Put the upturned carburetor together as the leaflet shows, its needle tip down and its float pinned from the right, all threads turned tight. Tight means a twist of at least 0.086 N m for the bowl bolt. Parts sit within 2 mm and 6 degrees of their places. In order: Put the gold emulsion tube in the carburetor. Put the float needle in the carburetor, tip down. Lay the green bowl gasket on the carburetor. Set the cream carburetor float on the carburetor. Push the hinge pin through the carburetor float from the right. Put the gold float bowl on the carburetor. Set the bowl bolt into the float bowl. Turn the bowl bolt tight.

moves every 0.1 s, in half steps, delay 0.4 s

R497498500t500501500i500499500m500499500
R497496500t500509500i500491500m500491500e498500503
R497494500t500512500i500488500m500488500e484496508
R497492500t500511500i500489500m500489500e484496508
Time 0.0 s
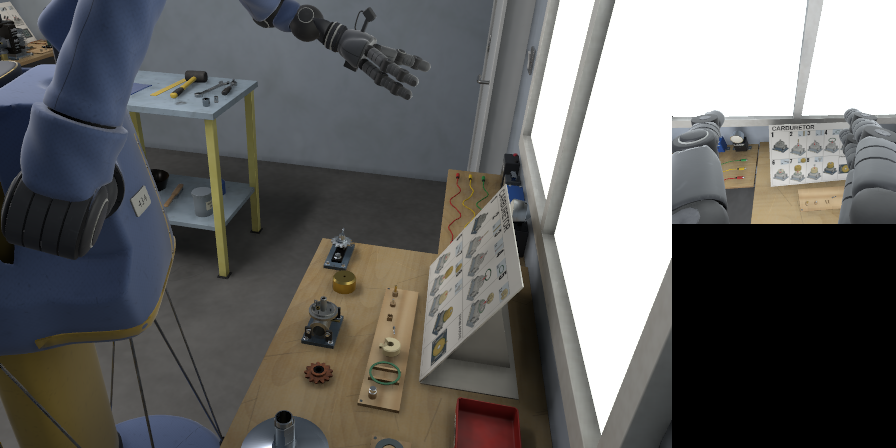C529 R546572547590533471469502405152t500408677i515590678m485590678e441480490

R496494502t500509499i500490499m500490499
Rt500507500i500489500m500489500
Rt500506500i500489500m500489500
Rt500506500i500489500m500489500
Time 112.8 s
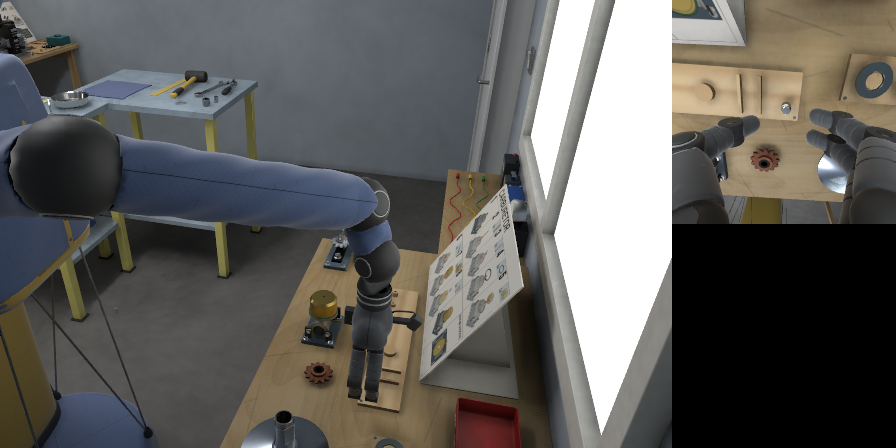C529 R521688437500600501477500403060t500458668i515540669m485541669e427562394

R499508502t500505495i500492491m500491491
R499518502500502500500t500512491i500488491m500488491e510534497
R499520502i500489493m500489493e509540495
R499516502i500491497m500491497e508534496
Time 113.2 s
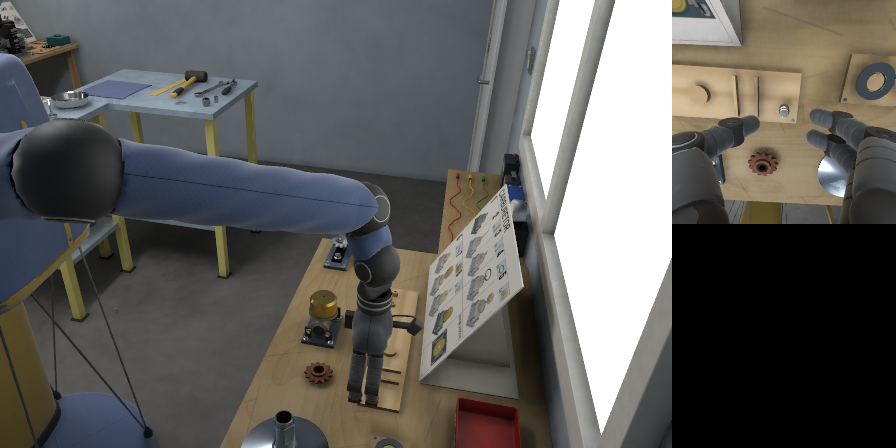C529 R521688437500600500477500403060t500458668i515540669m485541669e427562394

R498512503i500488499m500488499e507526498
R498510503t500502500i500494500m500494500
R498506503t500503500i500495500m500495500
Rt500504500i500497500m500497500
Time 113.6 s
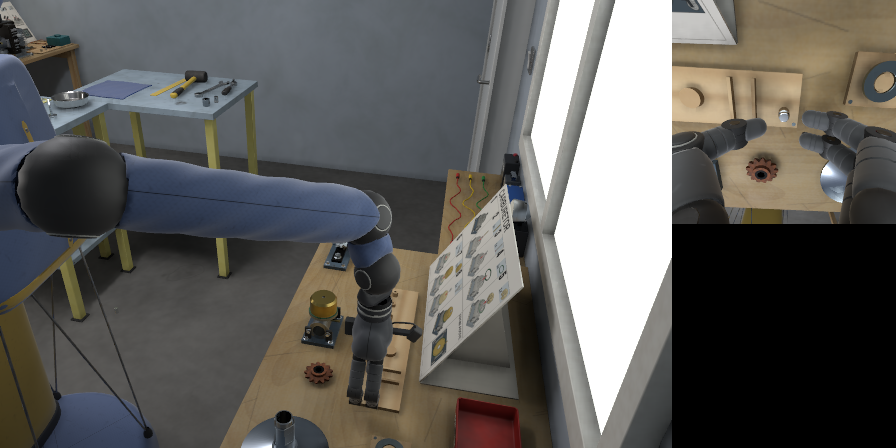C529 R522693437500600500476500403036t500469659i515528661m485528661e428567393

Rt500507500
Rt500505500
Rt500505500i500497500m500497500
Rt500504500i500495500m500495500
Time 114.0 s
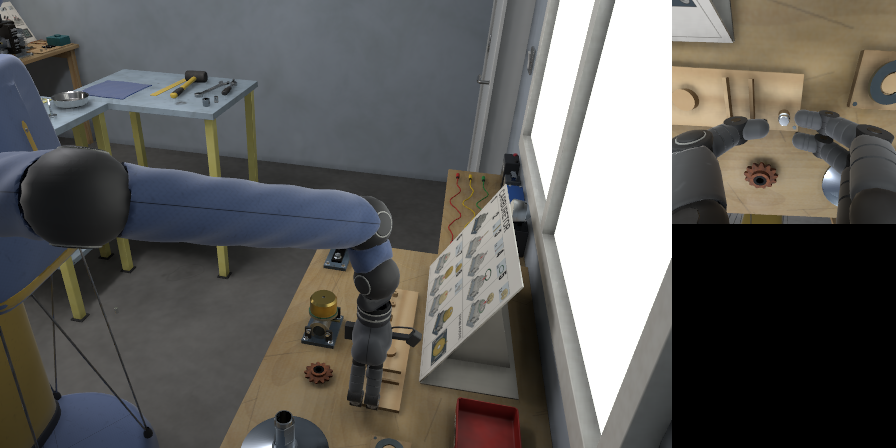C529 R522695437500600500476500403026t500472658i515521660m485521660e428569392

Rt500504500i500495500m500495500
Rt500504500i500495500m500495500
Rt500504500i500495500m500495500
Rt500504500i500495500m500495500
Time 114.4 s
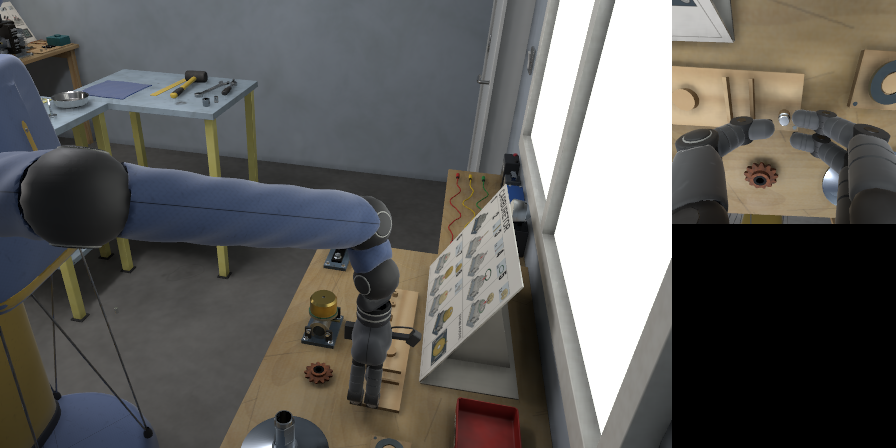C529 R522695437500600500476500403016t500478659i515517660m485517660e428569392

Rt500504500i500499500m500495500
Rt500505500m500495500
Rt500500499i500499499m500500499
Rt500502498i500496498m500499499
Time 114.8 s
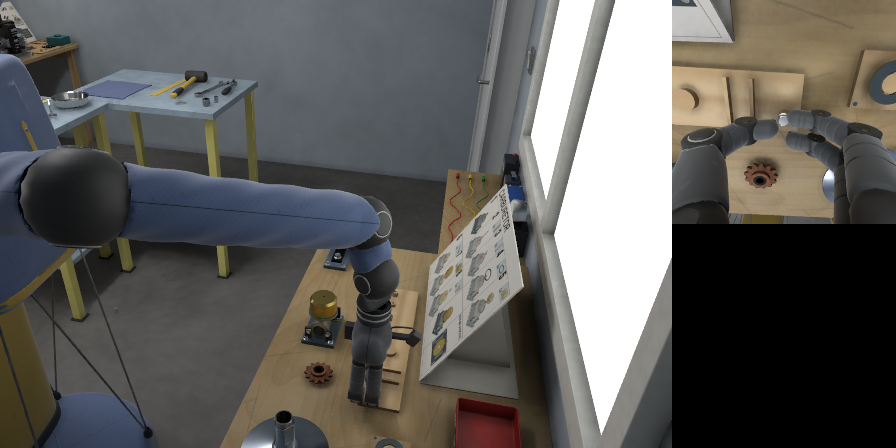C529 R522695437500600500476500403005t500484659i515512661m485510660e428569392

Rt500503497i500494497m500499498
Rt500502498i500495498m500499499
Rt500503498m500498499
Rt500502499m500499500
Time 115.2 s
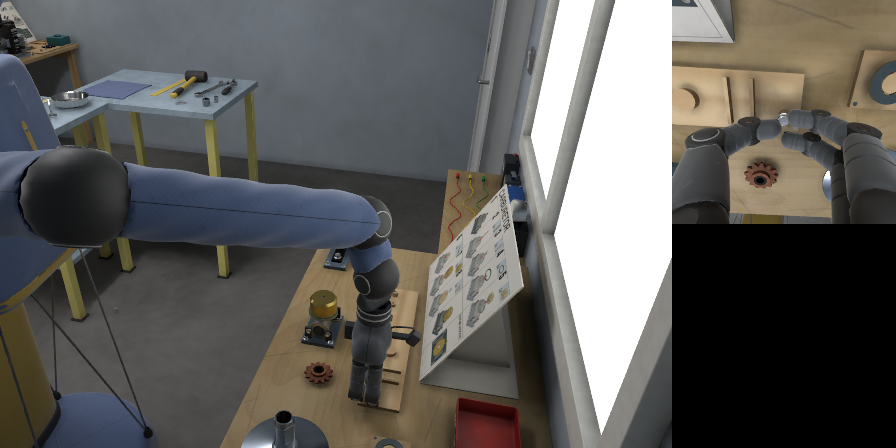C529 R522695437500600500476500403003t500485659i515513661m485508660e428569392

hold
hold
R499490502
R499482502
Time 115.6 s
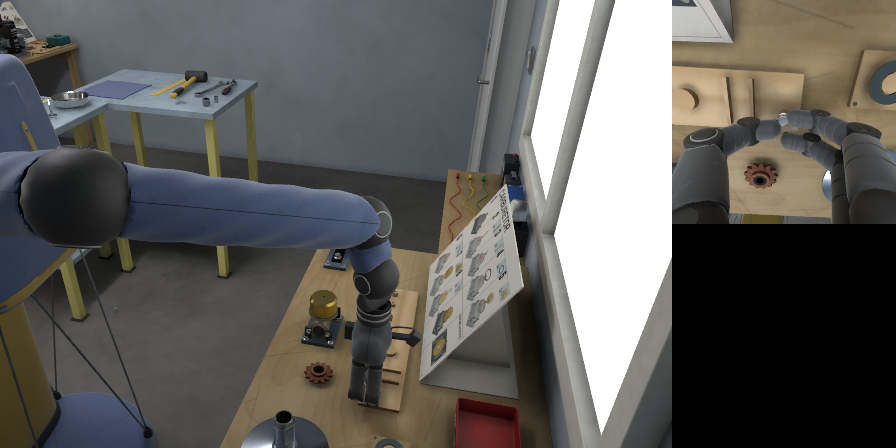C529 R522695437500600500476500403002t500485658i515512661m485506659e428569392

R498478503
R496478502
R496468505
R495452509500496500500
R490434520500484500500
